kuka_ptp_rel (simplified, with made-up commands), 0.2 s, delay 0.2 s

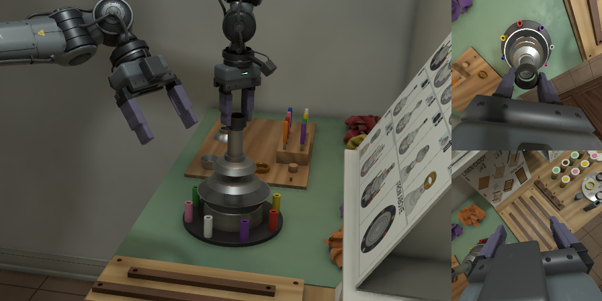R joints -18 58 -22 143 22 -88 61, 371 -335 1197, 56 -32 -77, -50 -87 0, 94. L joints 84 6 -108 87 -71 -5 -54, 436 -9 1106, 0 0 -100, -71 -71 0, 46. Torso joints 772. Camera 635 -1253 1561, -16 91 -39, 98 19 2

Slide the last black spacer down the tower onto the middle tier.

L: PTP_REL {A1 -0.40, A2 -0.10, A3 -0.29, A4 -0.45, A5 0.39, A6 -0.23, A7 -0.33}
L: GRIP(36.0)
